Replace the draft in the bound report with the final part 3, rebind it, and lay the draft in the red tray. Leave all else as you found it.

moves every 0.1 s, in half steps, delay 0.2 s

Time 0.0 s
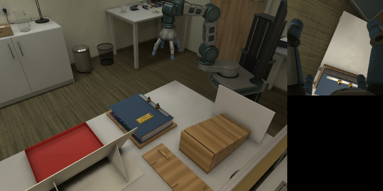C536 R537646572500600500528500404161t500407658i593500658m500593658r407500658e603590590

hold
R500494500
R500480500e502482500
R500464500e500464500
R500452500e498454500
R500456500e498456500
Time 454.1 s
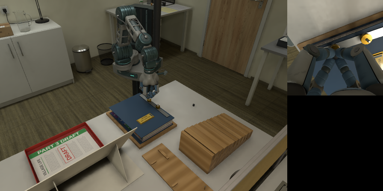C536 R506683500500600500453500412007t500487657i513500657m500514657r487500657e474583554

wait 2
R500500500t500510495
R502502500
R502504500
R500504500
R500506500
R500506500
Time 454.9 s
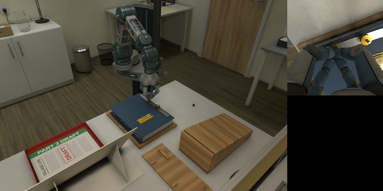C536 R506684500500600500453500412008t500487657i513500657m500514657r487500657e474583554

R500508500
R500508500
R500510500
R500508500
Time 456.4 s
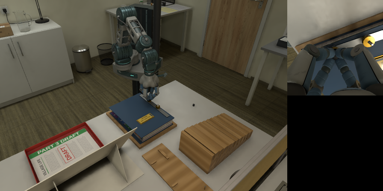C536 R506686500500600500453500412007t500487657i513500657m500513657r487500657e475583553

R500496500
R500496500
hold
R500496500
hold
hold
R500500500
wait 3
Rt500506497i489500494m500490495r511500494
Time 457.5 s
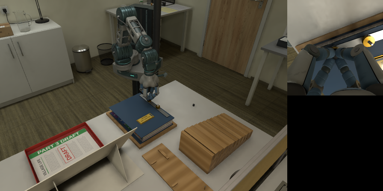C536 R506686500500600500453500412009t500487657i514500657m500514657r486500657e474583553

Rt500501499i498500499m500498499r502500499
Rt500498500i502500500m500502500r498500500
Rt500496500i504500500m500504500r496500500
Rt500492500i508500500m500508500r492500500
Rt500488500i512500500m500512500r488500500
Rt500491500i509500500m500509500r491500500
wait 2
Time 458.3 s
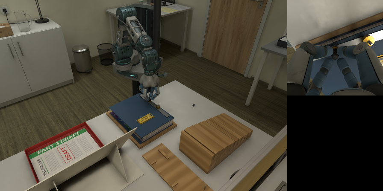C536 R506686500500600500453500412023t500479657i521500657m500521657r479500657e474583553

hold
R500498500
R500492500
R500488500
R502482502
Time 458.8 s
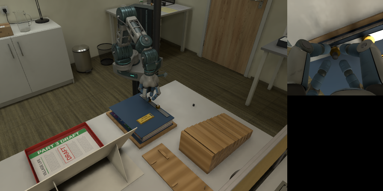C536 R506686500500600500453500412034t500474657i526500657m500526657r474500657e474583553

R513478502
R527476503
R546480505
R567486507
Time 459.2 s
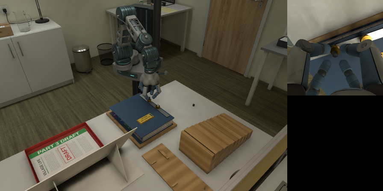C536 R507683500500600500453500412034t500474657i526500657m500526657r474500657e474583554

R583492508
R594500510
R598506512
R598512512500500500500
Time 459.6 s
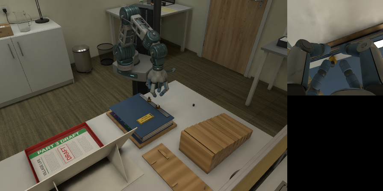C536 R520679501500600500453500412034t500474657i526500657m500526657r474500657e481583554

R598518512
R596522512
R596526512
R594528510
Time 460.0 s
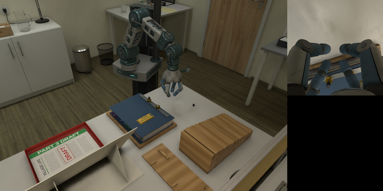C536 R540682504500600500452500412034t500474657i526500657m500526657r474500657e495586551

R587530510
R575528510
R561524509
R542516504
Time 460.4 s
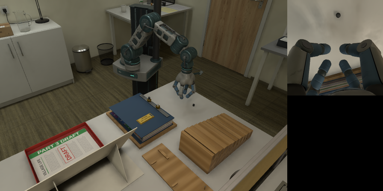C536 R560688506499600500452500412034t500474657i526500657m500526657r474500657e510592548

R523510502
R509504502
R502500502
hold
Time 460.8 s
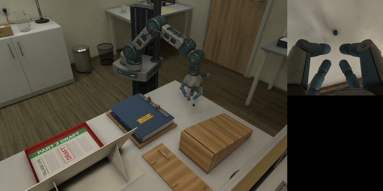C536 R569691507500600500452500412034t500474657i526500657m500526657r474500657e517596547

hold
R502504500
R508510500
R517520505
